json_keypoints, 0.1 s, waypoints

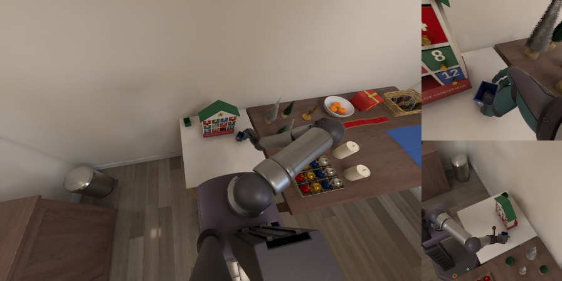R 508 -194 44, 37 45 -82, 77 -64 -1, 45, tips 14 6 124, 14 87 125, 7 44 64, -10 42 57, -22 41 52. Base. Camera 7 139 936, 49 -9 -87, -19 -98 0
{"arm": {"points": [464.2, -247.2, 142.3, 483.3, -172.8, 44.5, 533.1, -214.5, 44.2], "thumb": [14.5, 5.6, 124.4], "index": [14.1, 86.8, 125.3], "middle": [6.5, 44.3, 63.9], "ring": [-9.9, 41.5, 57.1], "little": [-21.9, 40.7, 51.6]}, "base": [0.0, 0.0, 0.000]}

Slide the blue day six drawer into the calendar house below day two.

{"arm": {"points": [456.0, -238.1, 165.1, 486.6, -167.6, 67.2, 530.0, -217.0, 67.4], "thumb": [15.5, 5.6, 124.3], "index": [14.1, 88.7, 125.2], "middle": [6.5, 44.0, 72.3], "ring": [-9.9, 40.4, 62.1], "little": [-20.8, 39.1, 56.1]}, "base": [-0.1, 0.2, 0.000]}
